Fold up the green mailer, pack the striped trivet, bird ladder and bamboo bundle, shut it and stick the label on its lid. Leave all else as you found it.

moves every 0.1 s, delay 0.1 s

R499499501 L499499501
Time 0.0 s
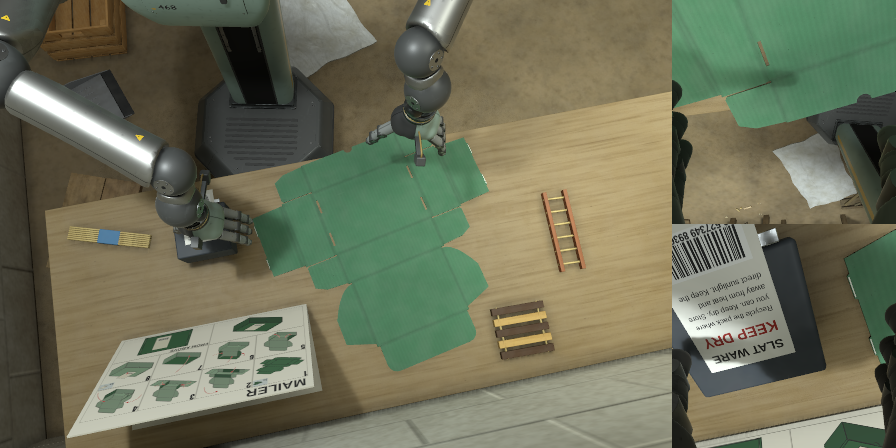C579 R439762295500600500600500500126t500425645i523574647m500574647r477574647e378667334 L541749341500600499400500500126t500576645i523426647m500426647r477426647e564652409

R499497501 L499496501
R499490501e502492500 L499490501e500491498
R499481501e501483500 L499482502e500483498
R499475502e501478500 L499475502e499477499
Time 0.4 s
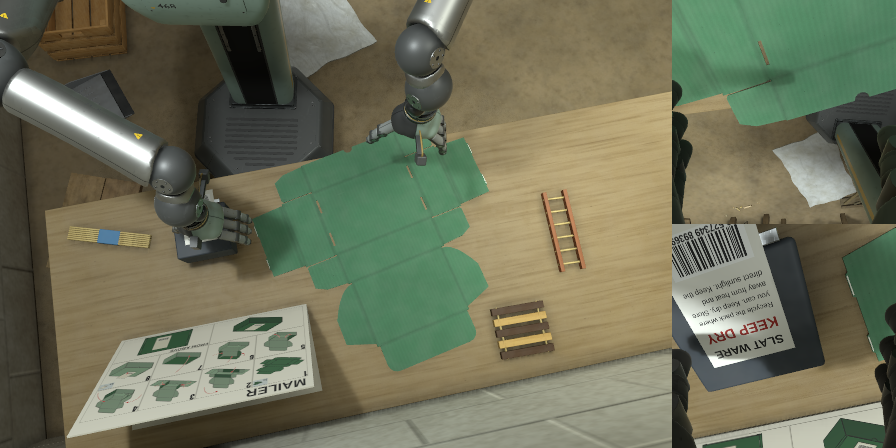C579 R439758295500600500600500500126t500425645i523574647m500574647r477574647e378663334 L541745341500600500400500500126t500576645i523426647m500426647r477426647e563648409

R499474502e502478500 L499473502e499477499
R499476501e502479500 L499475501e499478498
R499479501e502480500 L499478501e500479497
R499481501e502481499 L499480501e500480497
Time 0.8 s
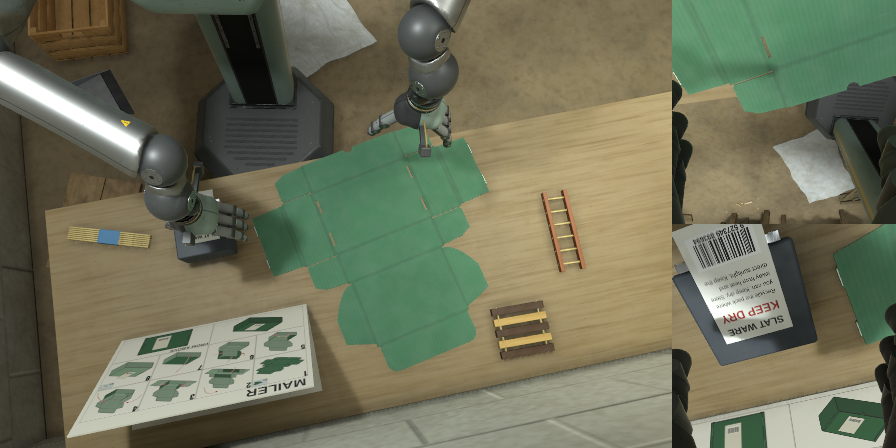C579 R439747295500600500600500500126t500425645i523574647m500574647r477574647e378653334 L541734341500600500400500500126t500576645i523426647m500426647r477426647e563638409

R499485501e502484498 L499485501e501482495
Re502492498 Le501490495
hold
R499499501 L499499501
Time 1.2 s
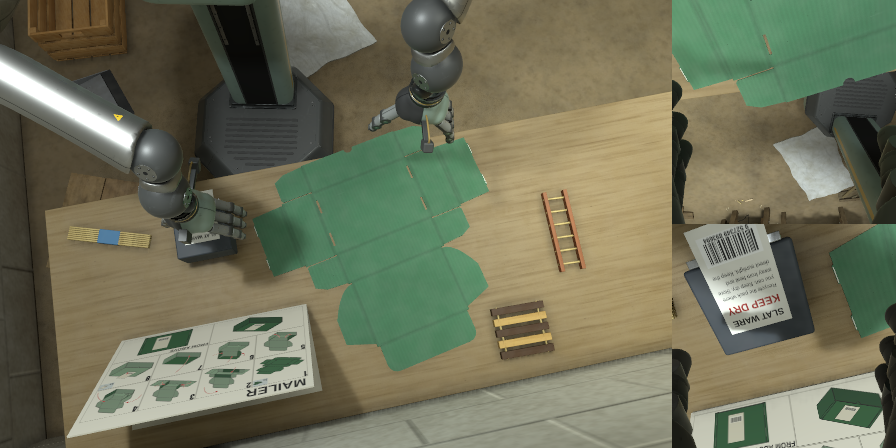C579 R439744295500600501600500500126t500425645i523574647m500574647r477574647e378649334 L541731341500600500400500500126t500576645i523426647m500426647r477426647e564633408

hold
hold
hold
B498505502
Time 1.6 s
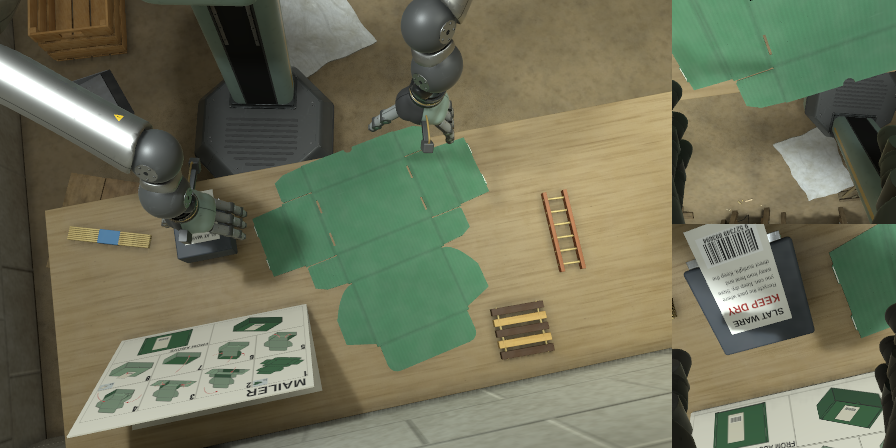C579 R439744295500600501600500500126t500425645i523574647m500574647r477574647e378649334 L541730341500600500400500500126t500576645i523426647m500426647r477426647e564633409

B496513505
B493523509
B489532513
B486541516
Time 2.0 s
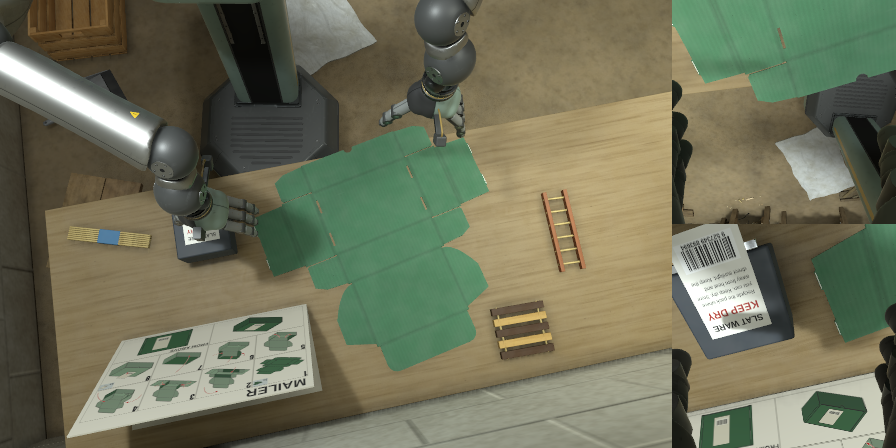C579 R450744298501600501600499502126t500425645i523574647m500574647r477574647e390649336 L551730347501600500400501498126t500576645i523426647m500426647r477426647e573633415

B484548518
B483553520
B481556522
B480558523
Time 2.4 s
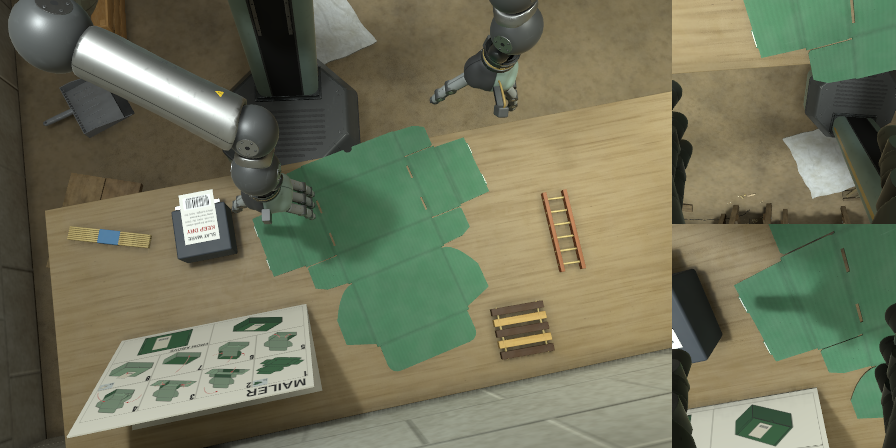C579 R482744307500600501600500508126t500425645i523574647m500574647r477574647e418649341 L579731362500600500400500492126t500576645i523426647m500426647r477426647e596633431

B480559523
B480558523
B481557523
B483552521
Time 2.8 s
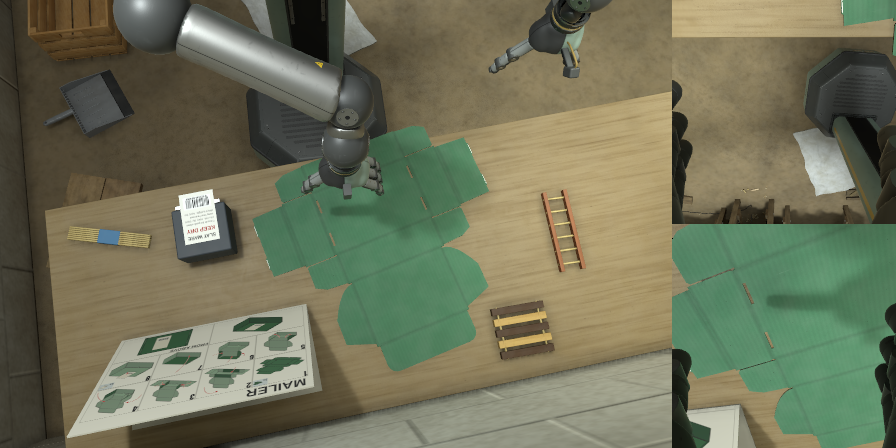C579 R516744320500600501599500515126t500425645i523574647m500574647r477574647e450649349 L609731381500600500401500485126t500576645i523426647m500426647r477426647e621633451

B485546518
B487539515
B490531512
B493522509
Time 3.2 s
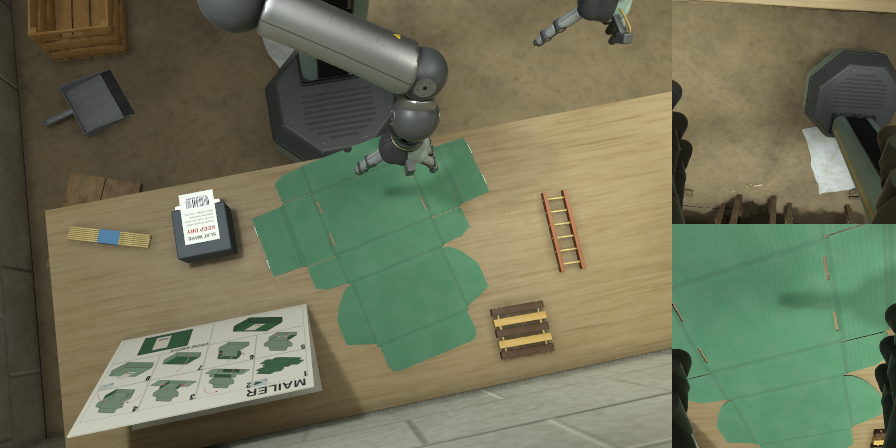C579 R538744329500600501598500520126t500425645i523574647m500574647r477574647e470649355 L629731395500600499402500480126t500576645i523426647m500426647r477426647e637633466

B496513505
hold
hold
hold
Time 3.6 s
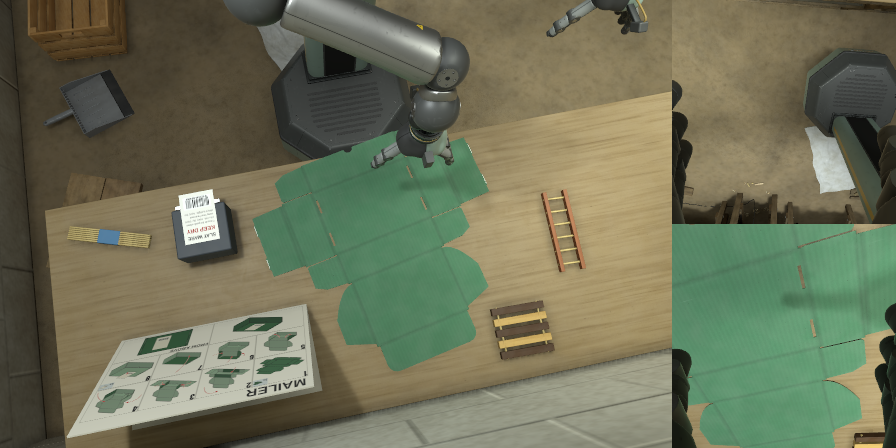C579 R542744331500600501598500521126t500425645i523574647m500574647r477574647e474649357 L632730398500600500402500479126t500576645i523426647m500426647r477426647e640633468

hold
hold
hold
R499499501 Lt500503499i500497499m500497499r500497499
